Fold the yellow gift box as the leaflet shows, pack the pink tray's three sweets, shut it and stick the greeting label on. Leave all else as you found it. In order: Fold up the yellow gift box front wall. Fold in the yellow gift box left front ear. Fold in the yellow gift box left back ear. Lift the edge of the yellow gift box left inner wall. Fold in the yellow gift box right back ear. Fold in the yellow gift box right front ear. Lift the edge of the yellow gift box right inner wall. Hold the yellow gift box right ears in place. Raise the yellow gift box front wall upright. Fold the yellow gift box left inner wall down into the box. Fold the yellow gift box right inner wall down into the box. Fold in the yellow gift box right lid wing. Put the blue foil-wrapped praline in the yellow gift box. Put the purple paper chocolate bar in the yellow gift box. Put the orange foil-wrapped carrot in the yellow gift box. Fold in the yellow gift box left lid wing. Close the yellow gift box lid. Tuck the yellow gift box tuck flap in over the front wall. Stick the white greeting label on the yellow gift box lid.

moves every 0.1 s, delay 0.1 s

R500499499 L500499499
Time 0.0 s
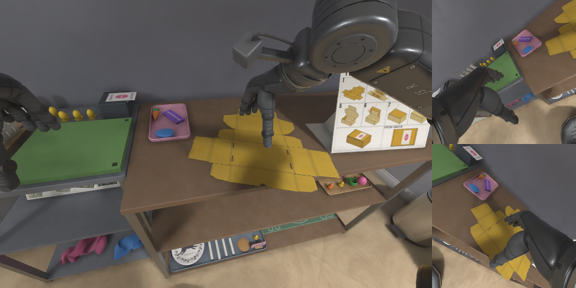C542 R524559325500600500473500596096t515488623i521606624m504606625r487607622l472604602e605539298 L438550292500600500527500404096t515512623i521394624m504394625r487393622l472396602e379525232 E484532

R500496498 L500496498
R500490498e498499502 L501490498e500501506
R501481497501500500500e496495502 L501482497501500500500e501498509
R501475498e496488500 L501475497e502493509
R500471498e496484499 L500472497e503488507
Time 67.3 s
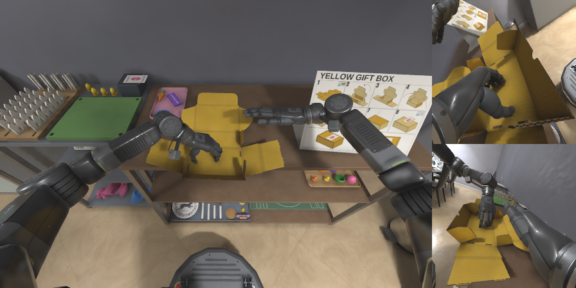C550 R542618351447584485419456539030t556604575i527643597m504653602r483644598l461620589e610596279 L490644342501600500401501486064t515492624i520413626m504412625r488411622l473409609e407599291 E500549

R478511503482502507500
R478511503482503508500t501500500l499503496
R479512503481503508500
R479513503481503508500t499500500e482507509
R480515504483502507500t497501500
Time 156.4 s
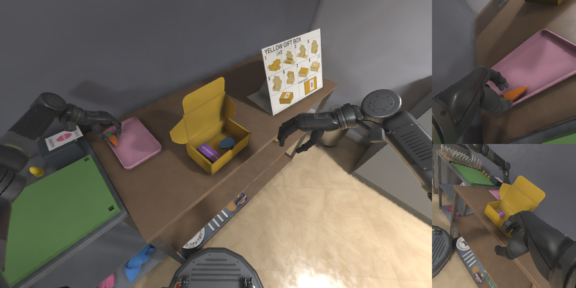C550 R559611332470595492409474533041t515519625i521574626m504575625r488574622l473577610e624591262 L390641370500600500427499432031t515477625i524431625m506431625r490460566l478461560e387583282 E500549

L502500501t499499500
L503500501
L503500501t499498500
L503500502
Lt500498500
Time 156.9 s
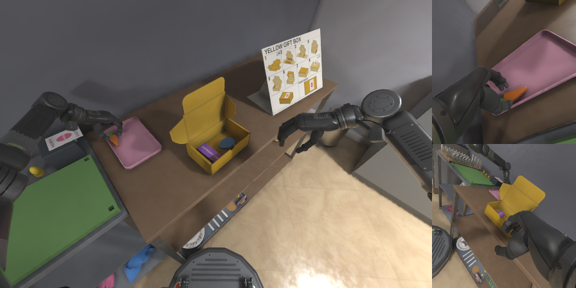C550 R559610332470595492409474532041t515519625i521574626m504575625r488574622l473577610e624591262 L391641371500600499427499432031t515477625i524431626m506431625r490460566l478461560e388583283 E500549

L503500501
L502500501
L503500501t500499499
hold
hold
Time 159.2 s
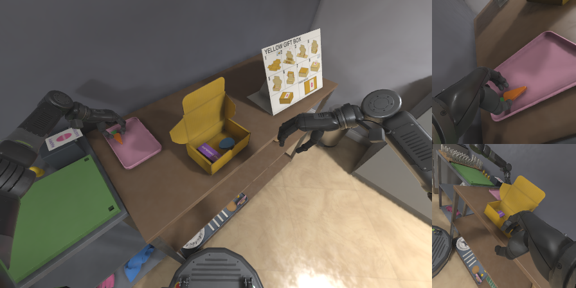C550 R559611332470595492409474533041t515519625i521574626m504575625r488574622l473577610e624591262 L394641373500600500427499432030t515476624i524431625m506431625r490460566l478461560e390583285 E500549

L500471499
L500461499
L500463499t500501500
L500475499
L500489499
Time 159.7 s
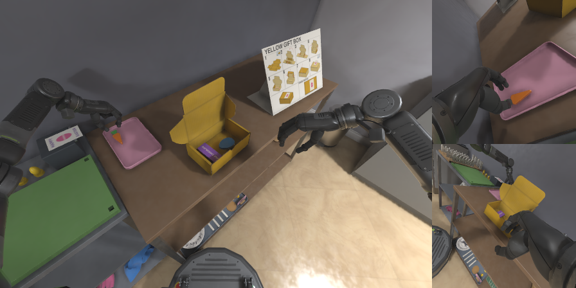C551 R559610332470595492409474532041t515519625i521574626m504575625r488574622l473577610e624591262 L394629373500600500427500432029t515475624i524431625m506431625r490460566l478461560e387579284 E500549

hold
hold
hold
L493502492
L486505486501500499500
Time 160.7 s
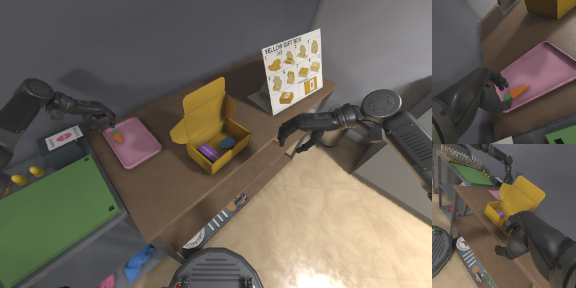C550 R559610332470595492409474533041t515519625i521574626m504575625r488574622l473577610e624591262 L390628370501600501427501432030t515476624i524431625m506431625r490460566l478461560e384579280 E500549

L505514504500501500500t500505500i500494500m500495500
L509529508500502500500
L510534508
L506525505500501501500
L502518502
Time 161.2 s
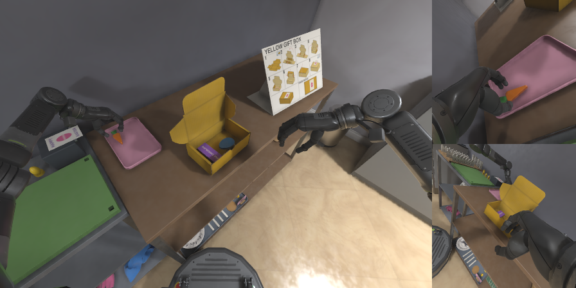C551 R559611332470595492409474533041t515519625i521574626m504575625r488574622l473577610e624591262 L393638373501600500426501433040t515480624i524425626m506426625r490460566l478461560e389582284 E500549

L500515499
L500509499
hold
hold
L500500499
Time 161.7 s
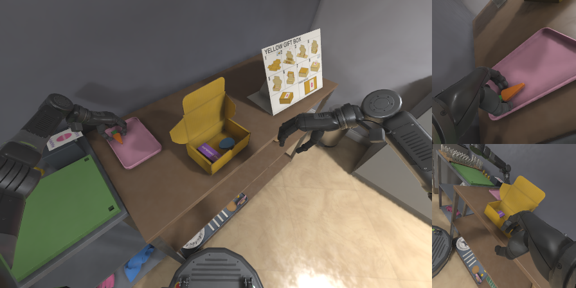C550 R559610332470595492409474533041t515519625i521574626m504575625r488574622l473577610e624591262 L393644373500600500425500433040t515481624i524425625m506426625r490460566l478461560e392584286 E500549

hold
Lt500494500i500505500m500505500
L499500498
Lt500494500i500505500m500505500
L499500498t500495500i500505500m500505500
Lt500495500i500505500m500505500
Lt500495500i500506500m500505500
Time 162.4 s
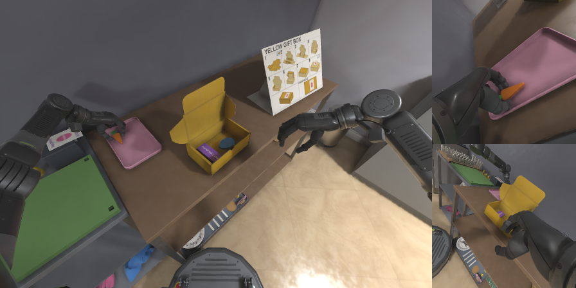C550 R559611332470595492409474533041t515519625i521574626m504575625r488574622l473577610e624591262 L392644373500600500425500433030t515476625i524431626m506432625r490460566l478461560e391584286 E500549

Lt500500499i500506500m500500499
Li500503500
Lt500493499i499502499m500503499r500500499
Lt501488498i499502499m500505499r500500497l501500497
hold
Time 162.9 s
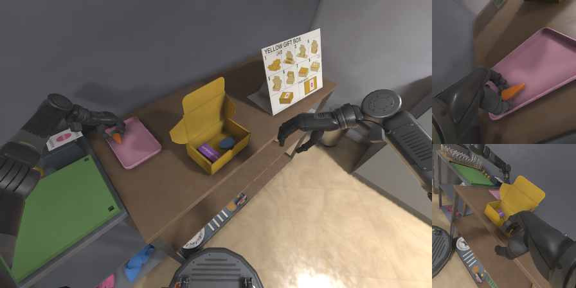C550 R559611332470595492409474533041t515519625i521574626m504575625r488574622l473577610e624591262 L392644373500600500425500434027t515477624i524436626m506433625r490460566l478461560e391584286 E500549

L500498498t501491498i499503499r500500497
L500488498r500500497l501500497
L501474497e488489493
L503457492r500500497
L506451487l500499498
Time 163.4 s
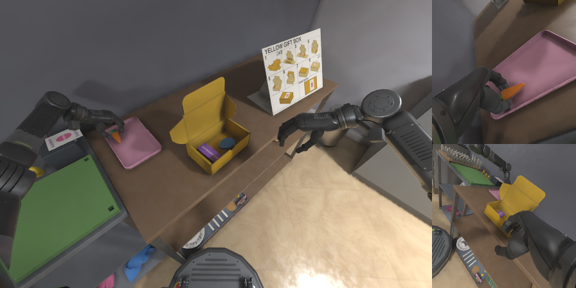C551 R559611332470595492409474533041t515519625i521574626m504575625r488574622l473577610e624591262 L392640372500600500425500434025t515475624i523435625m507434625r490460561l479461555e389583284 E500549

L505464489
Lr500499498
L501497499
Lr500499499l500499499
hold
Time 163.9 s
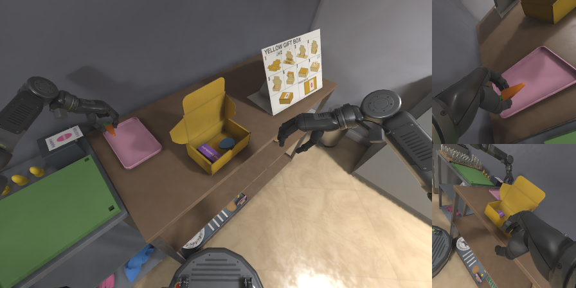C550 R559611332470595492409474533041t515519625i521574626m504575625r488574622l473577610e624591262 L394627369500600500425500433025t515475624i523435625m507434625r490460558l479460553e383579279 E500549

L509497492m499505498r499499499
L526495479
L540494467
L545493462
L546493462e482493472
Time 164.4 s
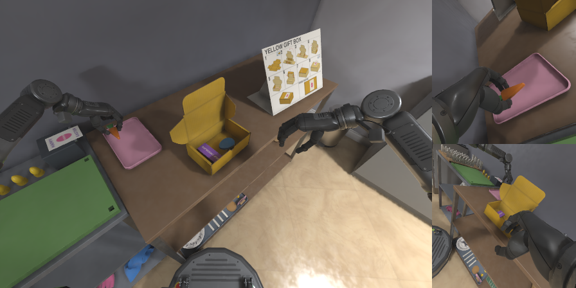C551 R559611332470595492409474532041t515519625i521574626m504575625r488574622l473577610e624591262 L403625363500600500425500433025t515475624i523435625m506434625r490459557l478459552e378579272 E500549

L546493463
L546493464500499499500
L545492464
L546493463
L546494464
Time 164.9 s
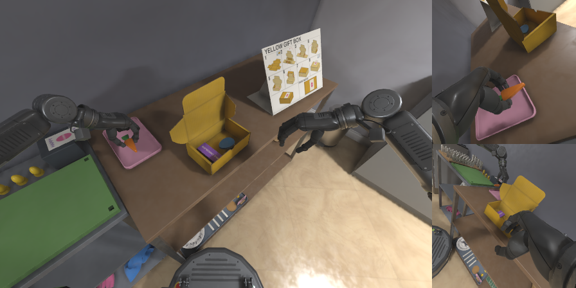C551 R559610332470595492409474533041t515519625i521574626m504575625r488574622l473577610e624591262 L425622345500600501426500433025t515475624i523435625m506434625r490459557l478459552e371576261 E500549

L547495464
L547496465
L547496467500499500500
L547497468
L550498473499499499500
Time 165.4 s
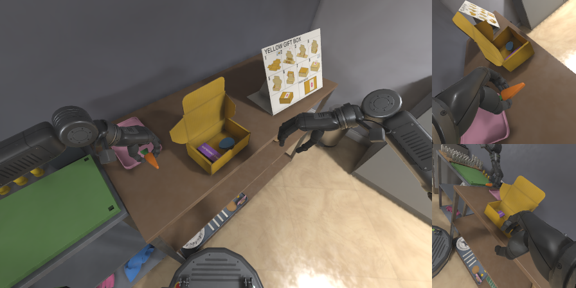C550 R559610332470595492409474532041t515519625i521574626m504575625r488574622l473577610e624591262 L448620328500600501426500432025t515475624i523435625m506434625r490459557l478459552e371577260 E500549

L552500480499499499500
L552499496e532522540
L550499515500499500500t500492498r500499500e539519545
L544499532500498500500
L539499541
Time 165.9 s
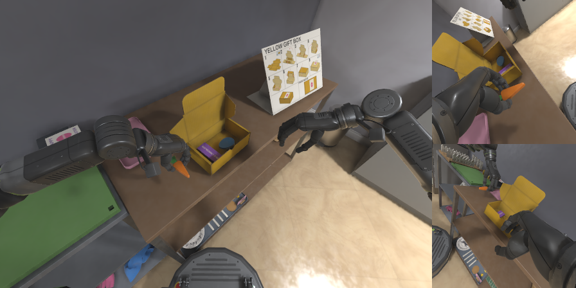C550 R559610332470595492409474532041t515519625i521574626m504575625r488574622l473577610e624591263 L473620322500600500427500431025t515475624i523435625m506434625r490458557l478459552e384587276 E500549

L535500544
L533499546
L530505542501499500500
L524515535
L516527523
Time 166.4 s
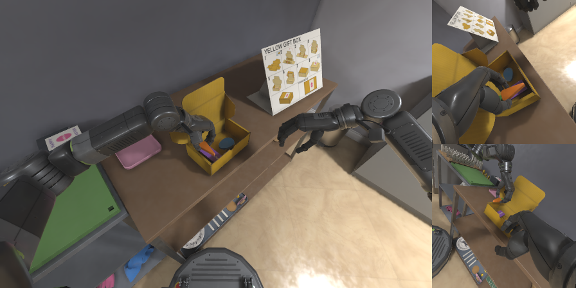C551 R559611332470595492409474533041t515519625i521574626m504575625r488574622l473577610e623591262 L491621343500600500429500430025t515475624i523436625m506434625r490458558l478459552e405590294 E500549

L506536511
L500538502
L498531499
L498520499
L499509499
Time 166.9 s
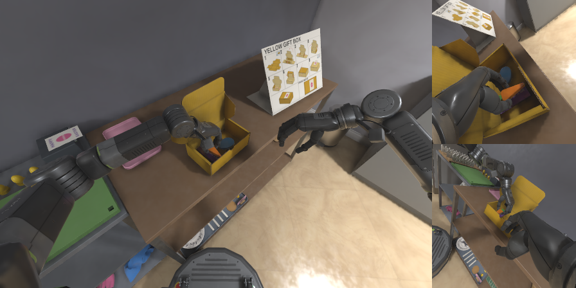C551 R559611332470595492409474533041t515519625i521574626m504575625r488574622l473577610e624591262 L496637350500600500429500430025t515475624i523436625m506434625r490458558l478459552e411597293 E500549

hold
hold
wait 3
L498498499
L498498498
hold
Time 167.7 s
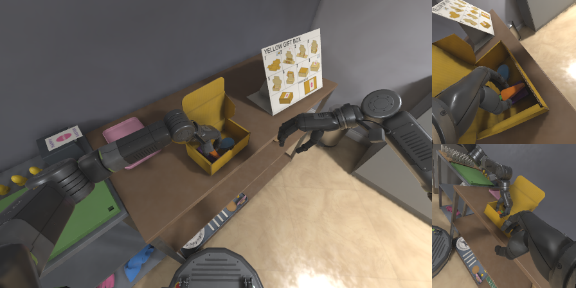C550 R559611332470595492409474533041t515519625i521574626m504575625r488574622l473577610e623591262 L496639350500600500429500430025t515475624i523436625m506434625r490458558l478459552e411598293 E500549

L498499499
hold
hold
L499499499
L499501499
L499502499
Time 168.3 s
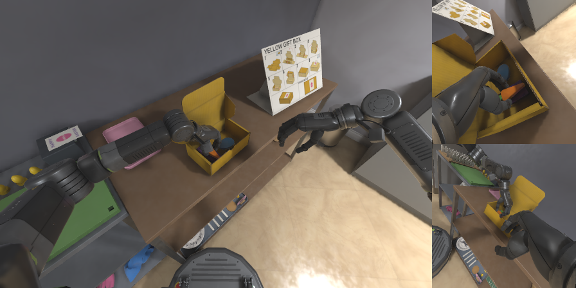C550 R559611332470595492409474533041t515519625i521574626m504575625r488574622l473577610e623591262 L495639350500600500429500430025t515475624i523436625m506434625r490458558l478459552e410598292 E500549

L499503499
L500502499
L500503499
hold
hold
